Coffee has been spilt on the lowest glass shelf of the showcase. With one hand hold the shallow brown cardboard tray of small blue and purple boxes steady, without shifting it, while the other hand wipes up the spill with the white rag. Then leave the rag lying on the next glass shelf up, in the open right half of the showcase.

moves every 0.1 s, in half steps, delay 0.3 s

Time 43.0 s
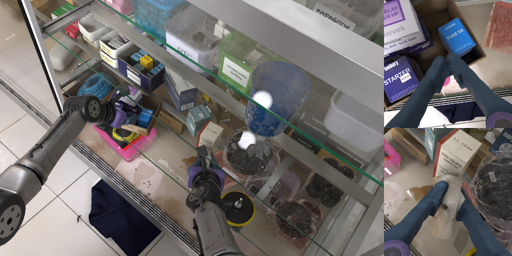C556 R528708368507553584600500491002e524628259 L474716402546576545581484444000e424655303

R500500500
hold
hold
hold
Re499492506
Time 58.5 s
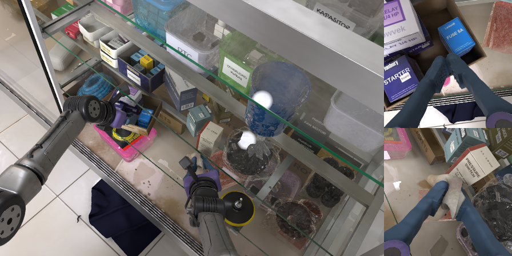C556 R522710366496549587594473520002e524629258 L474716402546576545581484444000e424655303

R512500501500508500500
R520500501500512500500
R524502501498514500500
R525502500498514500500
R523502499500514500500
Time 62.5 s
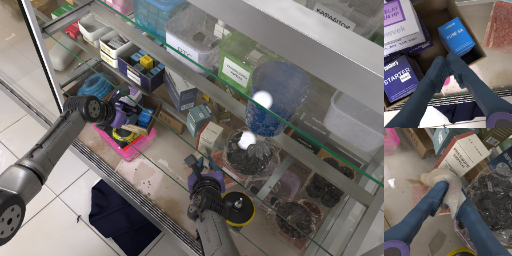C556 R528710366505550586596473510002e526630257 L474716402546576545581484444000e424655303

R485500474502488500500e563502477
R494496466502492500500e572500471
R495496458502494500500
R495494450499496504500
R495490441498496508500
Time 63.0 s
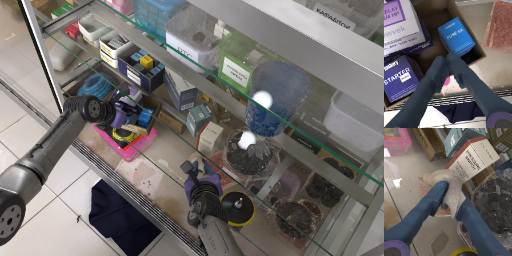C556 R523710362497550587595473519002e532630255 L474716402546576545581484444000e424655303

R491484432496496516500
R487478429495496523500
R487478440495496521500
R490482455496496518500
R493490476
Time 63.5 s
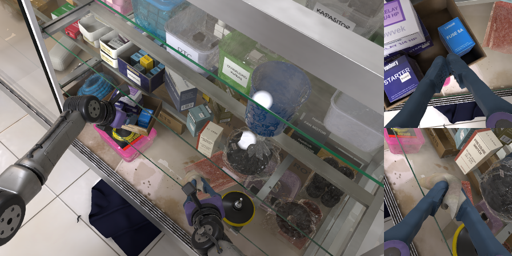C556 R522708348491550586595479522002e552627246 L474716402546576545581484444000e424655303

R497496493499500504500
hold
hold
hold
hold
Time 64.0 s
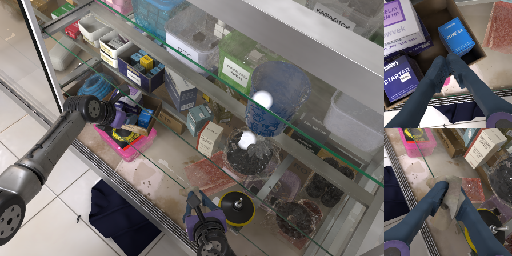C556 R520704338483551584597492524002e562624239 L474716402546576545581484444000e424655303

hold
hold
hold
hold
hold
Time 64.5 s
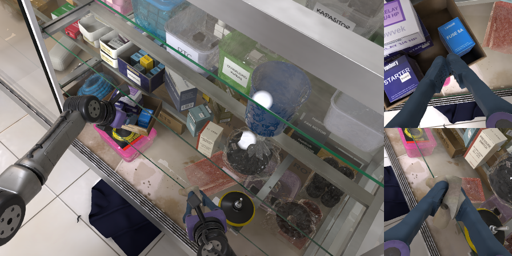C556 R520704338483551584597492524002e562624239 L474716402546576545581484444000e424655303

R504500519503500497500
R507498543504502491500
R508496563505504487500
R511494578506506485500
R511494585508506483500
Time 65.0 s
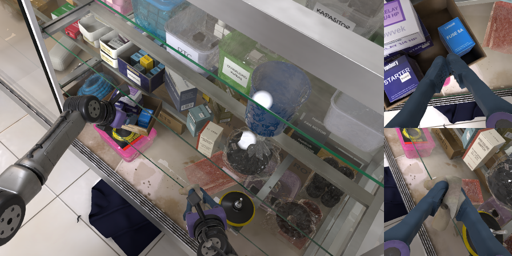C556 R520704341484551585597490524002e561625240 L474716402546576545581484444000e424655303

R512496583508506483500
R511506570503506486500
R508516553500506492500
R511526525497508495500
R515530499496510499500
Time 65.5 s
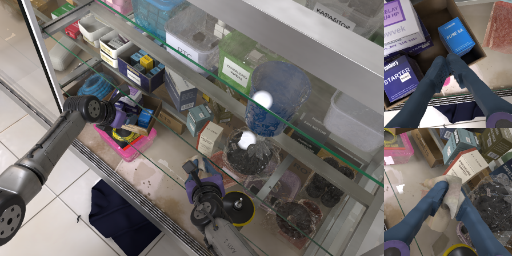C556 R523703362495547588595475518002e545627252 L474716402546576545581484444000e424655303

R510526490496506499500
R501520486496502499500
R487512487498494500500
R474506488500484500500
R468502488502480500500
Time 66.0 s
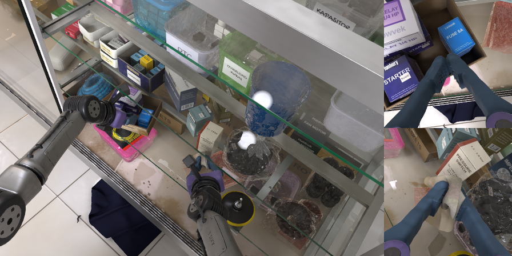C556 R526709366502549587595473514002e529631256 L474716402546576545581484444000e424655303

R467500490502480500500
R467500490502480500500
R471502491502482500500
R491502494500494502500
R515500497498508502500
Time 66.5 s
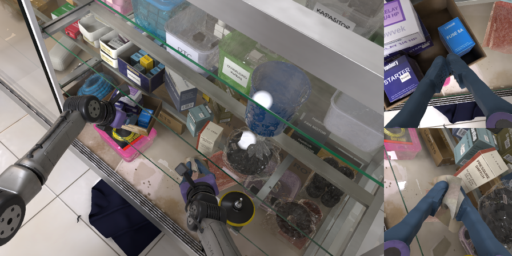C556 R518710363489549587592473527002e532632254 L474716402546576545581484444000e424655303

R530500497498516500500
R533500499498518500500
R534498502500518500500
R533500499498518500500
R513502497498508500500
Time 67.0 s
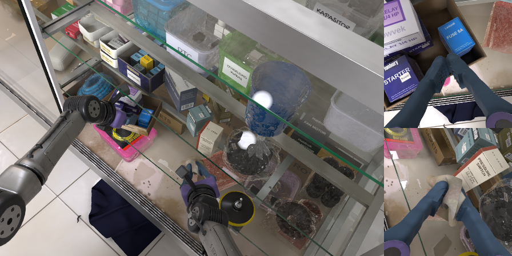C556 R520710361491549587593473525002e534632252 L474716402546576545581484444000e424655303

R491502494500494500500
R478500491502486500500
R469500491502482500500
R465500490502480500500
R468502488502480500500
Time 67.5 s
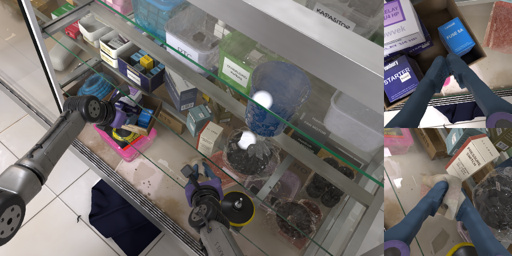C556 R523710360496550587594473520002e536632252 L474716402546576545581484444000e424655303

R485500486
R502496482500500500500
R516494477500508502500e535506473
R522492474499512504500e540498476
R522490468497514505500e550486481
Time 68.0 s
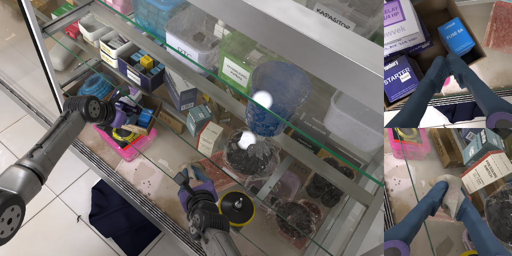C556 R516710358484548586591473532002e538634249 L474716402546576545581484444000e424655303

R510484447494508515500e566476472
R500480430493504523500e574474462
R496478437493502521500e560480461
R494484455494500517500
R495490478
